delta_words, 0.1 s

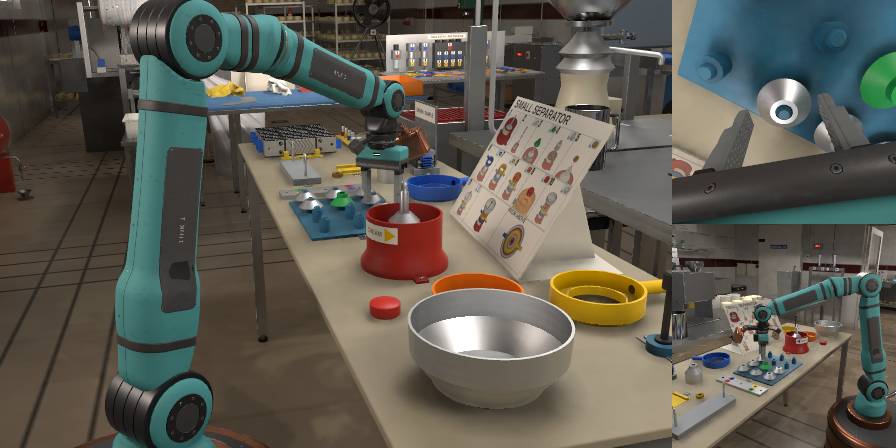R 94 405 1476, 0 100 0, -85 0 53, 67. Camera 445, -1 30 95, 100 3 0

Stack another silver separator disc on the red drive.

R down 15 tipaway 0
